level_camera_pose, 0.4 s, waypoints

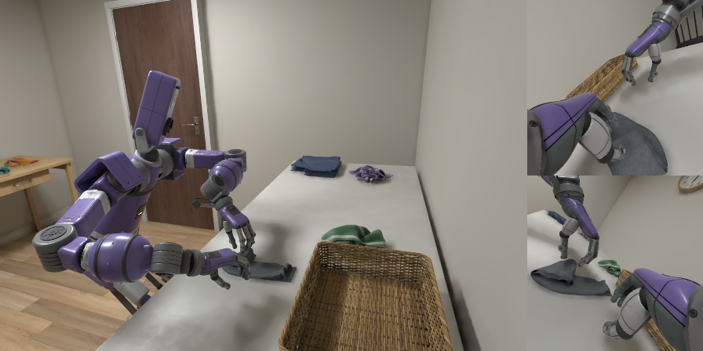R -108 540 771, 35 91 22, 77 -41 48, 36, tips 15 21 125, 21 72 125, 4 73 125, -13 73 121. L -107 537 942, 11 99 -12, -70 16 69, 30, tips 15 -24 124, 21 -69 126, 4 -69 125, -13 -70 121. Base. Camera 1393, -1 30 95, 100 5 0
R473635443535591522577459548036t500500500i500500500m500500500r500500500 L473634485511599488430516569030t500500500i500500500m500500500r500500500 B500500500

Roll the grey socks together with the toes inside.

R473635443535591522577459548037 L473634486512598487431517570030t500501500i500499500m500499501r500498500
